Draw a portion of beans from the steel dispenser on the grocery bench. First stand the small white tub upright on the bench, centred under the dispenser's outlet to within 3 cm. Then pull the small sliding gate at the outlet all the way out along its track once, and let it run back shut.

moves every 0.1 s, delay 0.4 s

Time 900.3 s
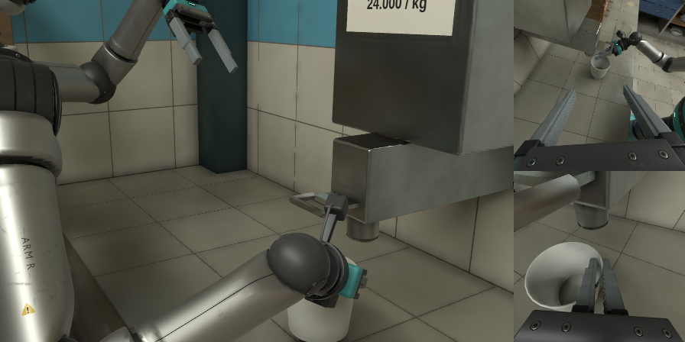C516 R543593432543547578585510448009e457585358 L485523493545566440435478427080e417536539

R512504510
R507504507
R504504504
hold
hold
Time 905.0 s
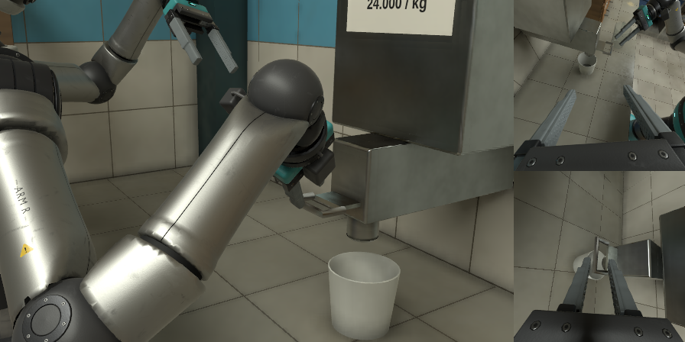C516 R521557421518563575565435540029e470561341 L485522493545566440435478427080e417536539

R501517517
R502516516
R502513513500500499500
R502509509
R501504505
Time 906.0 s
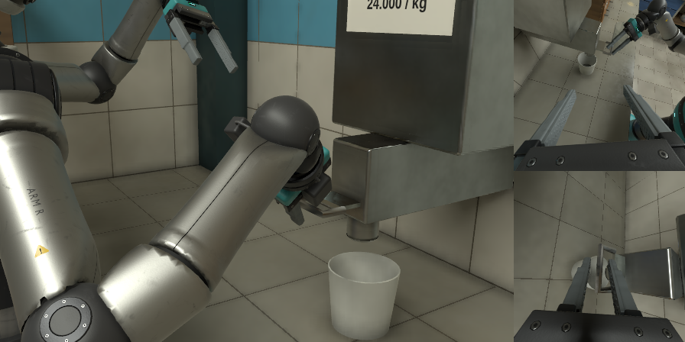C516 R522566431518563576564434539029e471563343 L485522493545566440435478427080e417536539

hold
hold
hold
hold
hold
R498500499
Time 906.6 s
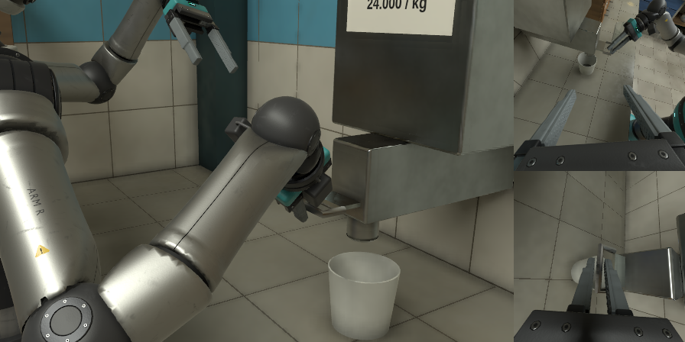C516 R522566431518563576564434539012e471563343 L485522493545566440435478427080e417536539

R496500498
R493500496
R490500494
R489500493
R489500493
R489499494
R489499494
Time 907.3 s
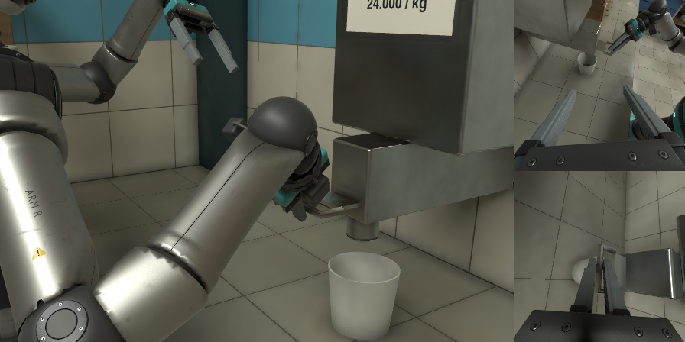C516 R521566430518563576564434539012e470564343 L486523493545566440435478427080e417536539

R490499495
R491499495
R491499495
R492499496
R492499496
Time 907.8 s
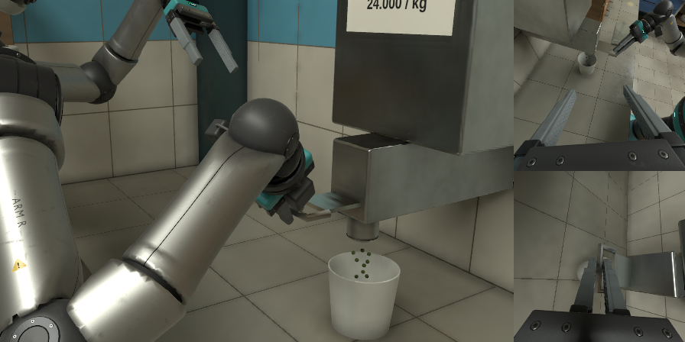C516 R516566427518563575564434539012e465566342 L486523493545566440435478427080e417536539

R493499497
R493499497
hold
hold
R492499496
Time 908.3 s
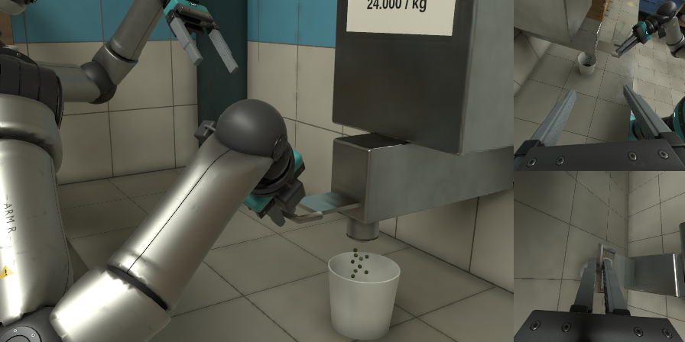C516 R513566425519563575564434539012e462568342 L486523493545566440435478427080e417536539

hold
hold
hold
hold
hold
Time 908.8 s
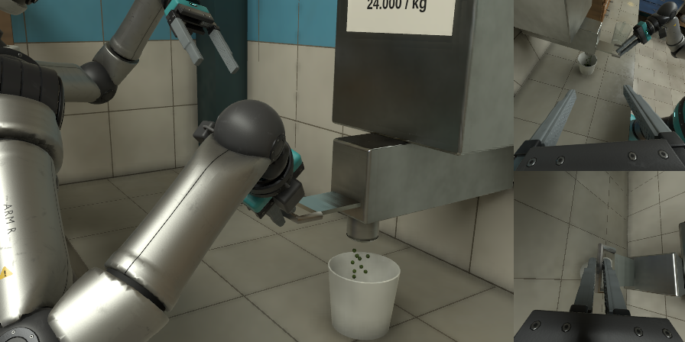C516 R513566425520563575564433539012e461568342 L486523494545566440435478427080e417536539

hold
R498499499500500500500
hold
hold
hold
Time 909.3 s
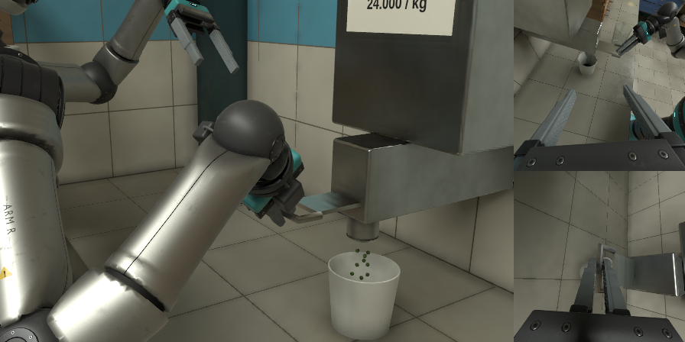C516 R513566425520563575564433539012e461568342 L486523494545566440435478427080e417536539

hold
hold
R499500500
hold
R498500499
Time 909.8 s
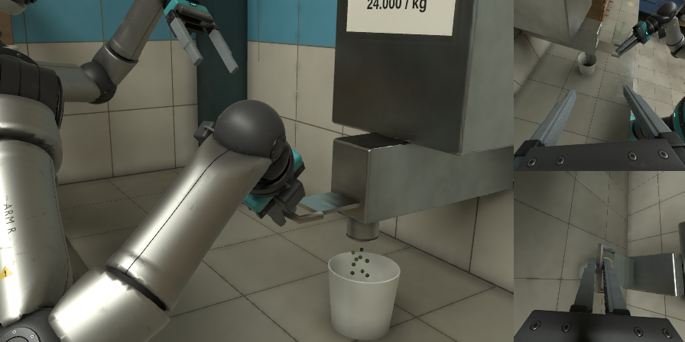C516 R514566425520563575564433539012e462568342 L486523493545566440435478427080e417536539

hold
R497500498500500500540
R494499497500499501540
R491500495499499502540
R492501496499499502540
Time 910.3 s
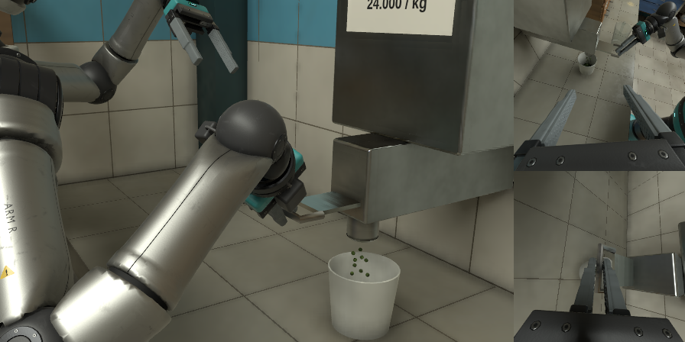C516 R514566426520562576563433539012e462568342 L486523493545566440435478427080e417536539

R495500498500499501538
hold
hold
hold
hold
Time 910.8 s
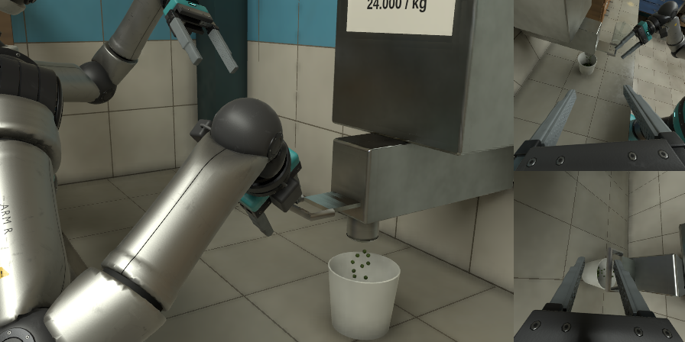C516 R512566425518563575564434540053e461568342 L485523493545566440435478427080e417536539

hold
R500499499
R500497497
R499494494
R497489488
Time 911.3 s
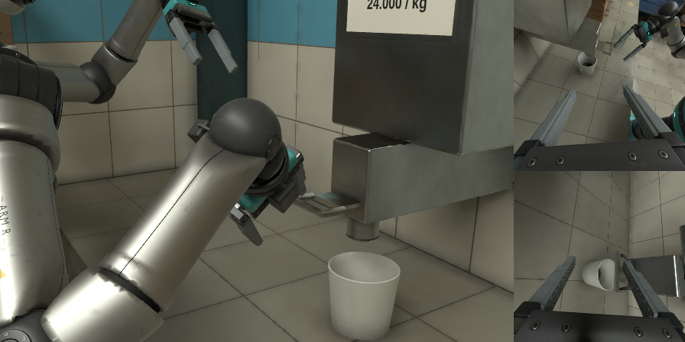C516 R511566424518563576564434540080e461568342 L485522493545566440435478427080e417536539

R495484481
R493478474
R492473469
R492472468500500500500
R492474471
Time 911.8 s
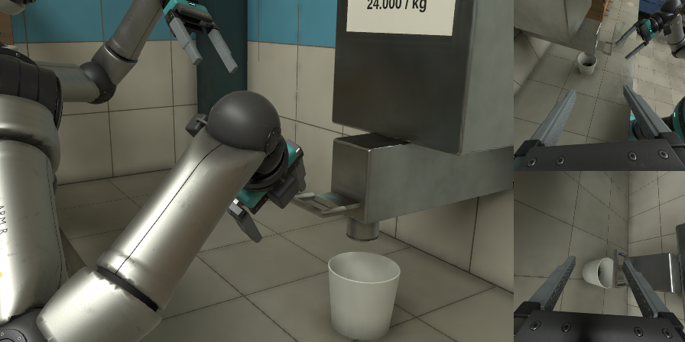C516 R511562420518563575564434540080e460568341 L485522493545566440435478427080e417536539

R494481479
R496488487
R499495494
hold
R500500500
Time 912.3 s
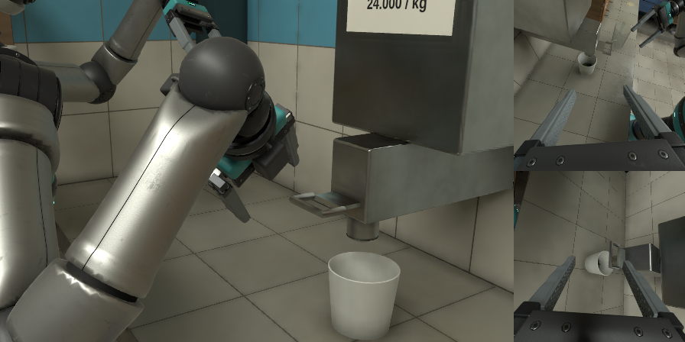C516 R507550405518563575564434539080e460566339 L485522493545566440435478427080e417536539

hold
hold
hold
hold
hold
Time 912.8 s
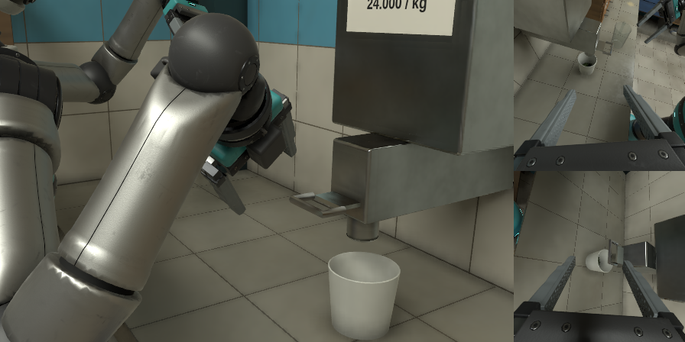C516 R506547402518563575564435540080e461564339 L485523493545566440435478427080e417536539

hold
hold
hold
hold
hold
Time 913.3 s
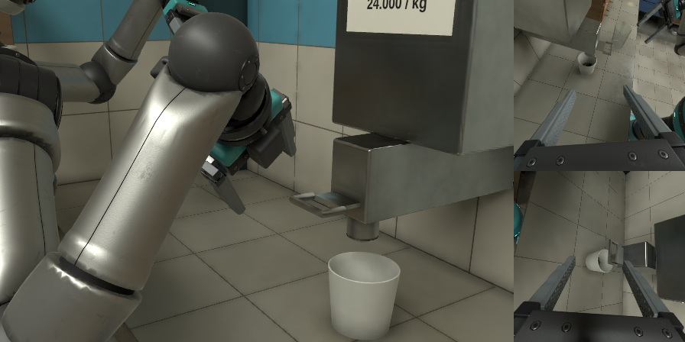C516 R506547402518563575564435540080e461564339 L485522493545566440435478427080e417536539

done
